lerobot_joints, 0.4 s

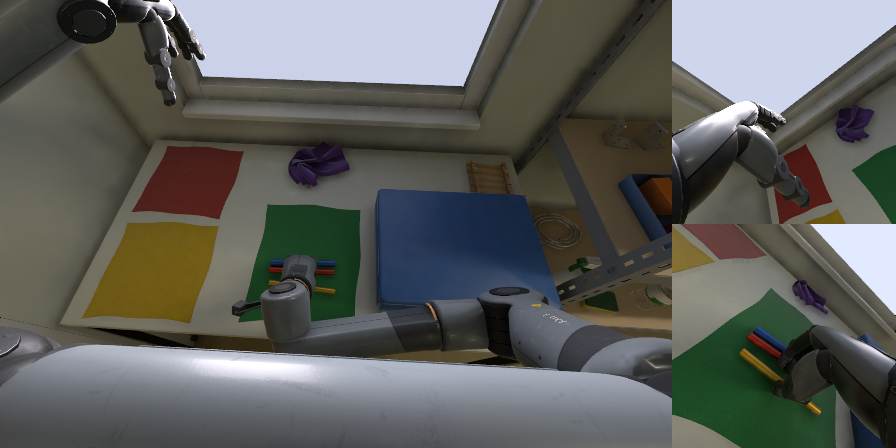R joints 29 15 -92 104 -10 -93 101, 329 103 820, 1 0 -100, 100 -2 1, 20, tips 17 28 124, 25 65 125, 6 65 124, -14 65 121. L joints 33 80 -14 129 67 -84 50, 541 273 1197, 0 0 -100, -100 0 0, 96, tips 17 13 122, 29 -106 123, 6 -107 125, -18 -107 121. Torso joints 734. Base. Head 3 60. Camera 116 4 1472, 50 3 -87, 5 -100 0
{"right_j1.pos": 29.1, "right_j2.pos": 15.1, "right_j3.pos": -92.2, "right_j4.pos": 104.2, "right_j5.pos": -9.6, "right_j6.pos": -93.4, "right_j7.pos": 100.9, "right_grip.pos": 21, "right_thumb_x.pos": 17.0, "right_thumb_y.pos": 28.5, "right_thumb_z.pos": 124.0, "right_index_x.pos": 25.1, "right_index_y.pos": 64.8, "right_index_z.pos": 124.7, "right_middle_x.pos": 5.6, "right_middle_y.pos": 64.8, "right_middle_z.pos": 123.9, "right_ring_x.pos": -14.2, "right_ring_y.pos": 65.5, "right_ring_z.pos": 120.7, "left_j1.pos": 33.3, "left_j2.pos": 79.7, "left_j3.pos": -14.5, "left_j4.pos": 128.7, "left_j5.pos": 67.1, "left_j6.pos": -84.0, "left_j7.pos": 50.5, "left_grip.pos": 100, "left_thumb_x.pos": 16.9, "left_thumb_y.pos": 12.6, "left_thumb_z.pos": 122.0, "left_index_x.pos": 29.1, "left_index_y.pos": -106.0, "left_index_z.pos": 123.5, "left_middle_x.pos": 5.6, "left_middle_y.pos": -106.9, "left_middle_z.pos": 124.6, "left_ring_x.pos": -18.0, "left_ring_y.pos": -107.0, "left_ring_z.pos": 121.0, "t1.pos": 734.0, "forward.pos": 0.0, "left.pos": 0.0, "turn_left.pos": 0.0, "pan.pos": 3.0, "tilt.pos": 60.0}

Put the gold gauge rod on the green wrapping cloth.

{"right_j1.pos": 29.1, "right_j2.pos": 15.2, "right_j3.pos": -91.6, "right_j4.pos": 105.9, "right_j5.pos": -9.4, "right_j6.pos": -94.8, "right_j7.pos": 100.1, "right_grip.pos": 18, "right_thumb_x.pos": 17.2, "right_thumb_y.pos": 29.7, "right_thumb_z.pos": 124.0, "right_index_x.pos": 25.1, "right_index_y.pos": 63.8, "right_index_z.pos": 124.7, "right_middle_x.pos": 5.6, "right_middle_y.pos": 63.9, "right_middle_z.pos": 124.9, "right_ring_x.pos": -14.2, "right_ring_y.pos": 63.5, "right_ring_z.pos": 120.7, "left_j1.pos": 33.3, "left_j2.pos": 79.8, "left_j3.pos": -14.5, "left_j4.pos": 128.8, "left_j5.pos": 67.1, "left_j6.pos": -84.0, "left_j7.pos": 50.5, "left_grip.pos": 100, "left_thumb_x.pos": 16.8, "left_thumb_y.pos": 12.6, "left_thumb_z.pos": 122.0, "left_index_x.pos": 29.1, "left_index_y.pos": -106.0, "left_index_z.pos": 123.5, "left_middle_x.pos": 5.6, "left_middle_y.pos": -106.9, "left_middle_z.pos": 124.6, "left_ring_x.pos": -18.0, "left_ring_y.pos": -107.0, "left_ring_z.pos": 121.0, "t1.pos": 734.0, "forward.pos": 0.0, "left.pos": 0.0, "turn_left.pos": 0.0, "pan.pos": 2.9, "tilt.pos": 59.9}
